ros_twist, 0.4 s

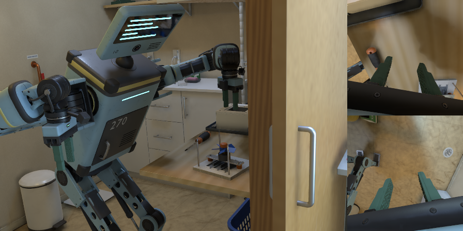R 290 -473 171, 0 0 -100, 39 -92 0, 50. L 441 292 162, -1 0 -100, 90 -43 0, 50. Base. Camera 1098 -1105 542, -54 80 -26, 83 55 -7

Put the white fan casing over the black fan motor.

right_twist: {linear: {x: 0.000, y: 0.000, z: 0.000}, angular: {x: 0.00, y: 0.00, z: 0.00}}
right_gripper: {position: 0.050}
left_twist: {linear: {x: 0.011, y: 0.256, z: 0.008}, angular: {x: 0.00, y: 0.00, z: 0.68}}
left_gripper: {position: 0.050}
cmd_vel: {linear: {x: 0.000, y: 0.000}, angular: {z: 0.000}}
